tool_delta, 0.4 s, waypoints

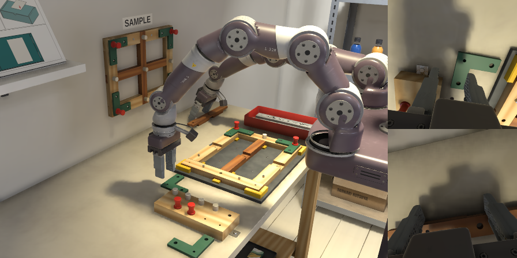R 32 633 1600, -33 91 25, 58 -1 81, 92. L -76 588 1025, 1 100 0, 56 0 83, 41. Base. Camera 647, 1 40 91, 100 -2 0

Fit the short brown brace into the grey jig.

R398502447501475497500 L500500500
